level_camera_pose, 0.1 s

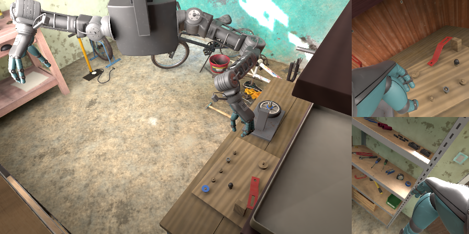R -561 479 757, 12 99 -8, -49 -1 -87, 96, tips 15 -12 123, 21 106 124, 4 106 125, -13 107 122. L 225 759 665, -8 99 -9, -78 0 62, 27, tips 15 -26 124, 23 -67 125, 6 -68 125, -10 -40 66. Base. Camera 882, -4 70 71, 100 6 0
R360620439512599492451499413096t500500500i500500500m500500500r500500500 L556690416492599491422500562027t500500500i500500500m500500500r500500500 B500500500

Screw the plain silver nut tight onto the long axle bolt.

L548696408496600495422500563028t500501500i500499500m500499500r500500501
